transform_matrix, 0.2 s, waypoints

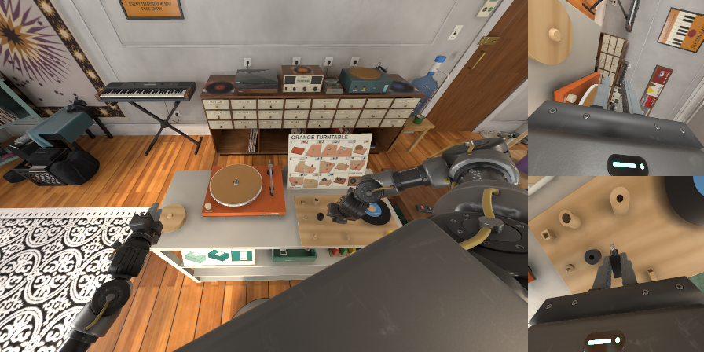R 343 -482 71, 26 -18 -95, -59 -81 -1, 17. L 598 198 207, 93 -27 -25, 24 -7 97, 22. Base. Head -24 49. Camera 119 -32 790, 60 -27 -75, -41 -91 0
right matrix: 0.761 -0.593 0.262 0.343 -0.564 -0.805 -0.183 -0.482 0.320 -0.008 -0.947 0.071; gripper: 0.017
left matrix: 0.279 0.244 0.929 0.598 0.960 -0.069 -0.270 0.198 -0.002 0.967 -0.253 0.207; gripper: 0.022
base: 0.000 0.000 0.000
head: -0.419 0.854

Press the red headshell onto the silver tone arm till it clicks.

right matrix: 0.784 -0.561 0.265 0.383 -0.531 -0.828 -0.182 -0.443 0.321 0.002 -0.947 0.088; gripper: 0.000
left matrix: 0.279 0.245 0.928 0.600 0.960 -0.069 -0.271 0.199 -0.003 0.967 -0.254 0.206
